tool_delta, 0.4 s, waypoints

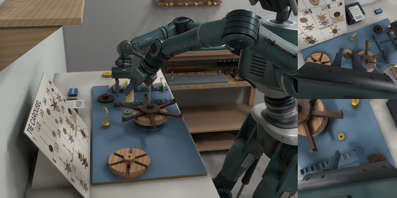R -105 684 1428, 0 88 -47, -100 0 1, 48. L -65 532 1149, -52 81 28, 47 0 88, 27. Base. Camera 756, 0 44 90, 100 -1 0

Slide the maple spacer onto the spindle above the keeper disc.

R500500500 L542636451502496498473 B500500500
